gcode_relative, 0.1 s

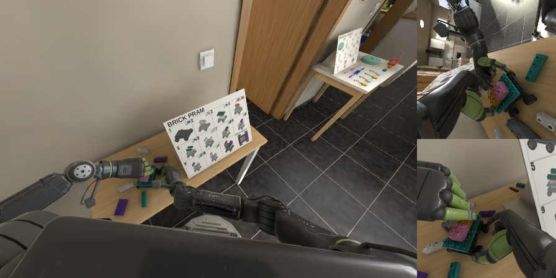R 309 267 790, -2 74 -68, 100 2 0, 54, tips 19 -1 124, 15 93 125, 6 44 73, -10 41 65, -22 40 59. L 316 317 851, 53 2 -85, -6 100 -1, 26, tips 15 -18 124, 15 -75 125, 6 -43 73, -10 -41 62, -22 -40 57. Base. Camera 93 11 1424, 59 6 -81, 11 -99 0

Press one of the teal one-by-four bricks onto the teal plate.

T1 G91 G1 X-0.4 Y-0.3 Z0.2 A0.0 B0.0 C0.0 S50.3
T2 G91 G1 X10.0 Y-3.8 Z5.7 A-0.6 B0.9 C1.2 S24.4
T2 M100 (thumb) 0.4 -2.4 -0.1
T2 M100 (index) 0.1 2.7 0.2
T2 M100 (ring) 0.0 0.5 1.2
